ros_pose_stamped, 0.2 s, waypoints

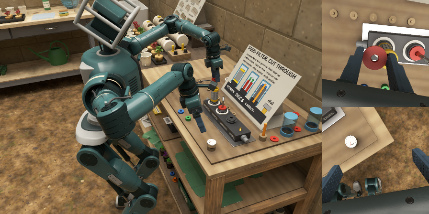R 405 -267 238, 34 0 -94, 1 -100 0, 110. L 521 151 191, 16 5 -99, 23 -97 -1, 36. Base. Camera 306 -1074 834, -5 83 -55, 100 3 -4
right_pose: {position: {x: 0.4049, y: -0.2665, z: 0.2383}, orientation: {x: 0.985, y: 0.004, z: 0.173, w: 0.001}}
right_gripper: {position: 0.1100}
left_pose: {position: {x: 0.5207, y: 0.1511, z: 0.1911}, orientation: {x: -0.990, y: -0.116, z: -0.084, w: 0.016}}
left_gripper: {position: 0.0363}
base: {forward: 0.0000, left: 0.0000, turn_left: 0.000}

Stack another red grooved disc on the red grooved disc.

right_pose: {position: {x: 0.4050, y: -0.2666, z: 0.2384}, orientation: {x: 0.985, y: 0.004, z: 0.173, w: 0.001}}
left_pose: {position: {x: 0.5358, y: 0.0901, z: 0.1954}, orientation: {x: -0.989, y: -0.116, z: -0.086, w: 0.014}}
left_gripper: {position: 0.0288}
base: {forward: 0.0000, left: -0.0001, turn_left: 0.000}
